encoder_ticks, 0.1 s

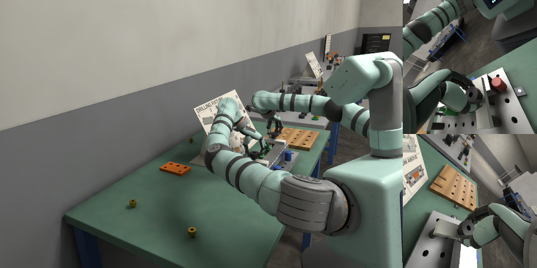R joints 109 33 -85 45 122 -137 166, 673 -211 120, 0 0 -100, 9 -100 0, 27, tips 12 20 104, 20 60 105, 5 60 105. L joints 95 26 -48 56 150 -120 -31, 553 -3 121, 0 -1 -100, 57 82 -1, 27, tips 15 -21 104, 20 -59 105, 6 -60 105. Torso joints 174. Base. Camera -257 661 589, 83 -45 -34, -49 -87 -4
3288,2423,1082,2564,3441,487,3940,27,12,20,104,20,60,105,5,60,105,3130,2349,1500,2686,3753,686,1697,27,15,-21,104,20,-59,105,6,-60,105,174,0,0,2048

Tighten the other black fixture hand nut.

3288,2425,1083,2561,3439,487,3936,13,15,40,98,19,51,103,5,51,102,3133,2346,1499,2681,3754,685,1697,11,12,-42,97,19,-50,103,4,-49,102,175,0,0,2048
